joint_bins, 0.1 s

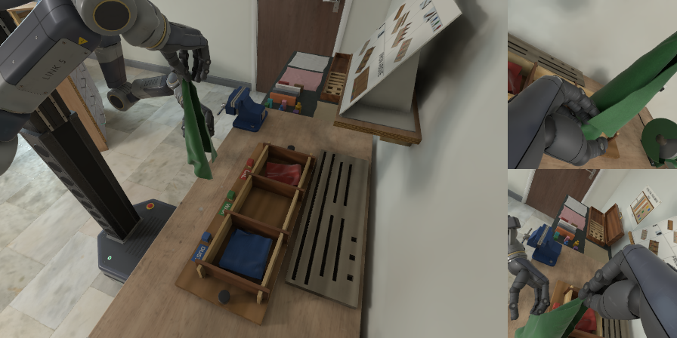R joints 20 90 -53 64 106 -85 -32, 538 -4 460, -5 22 -97, 17 96 21, 0, tips 12 44 124, 23 47 124, 4 52 127, -12 47 121, -28 49 109. L joints 75 0 -74 107 59 -52 25, 490 33 250, 16 -95 -25, -99 -17 1, 25, tips 15 -27 125, 21 -67 126, 4 -67 125, -12 -67 122, -28 -69 109. Torso joints 740. Base. Camera 851 -439 720, -23 64 -74, 94 35 1

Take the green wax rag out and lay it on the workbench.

128 128 128 128 128 128 128 1 128 128 128 128 128 128 128 128 128 128 128 128 128 128 128 134 119 124 132 114 125 128 67 128 128 128 128 128 128 128 128 128 128 128 128 128 128 128 128 128 128 128
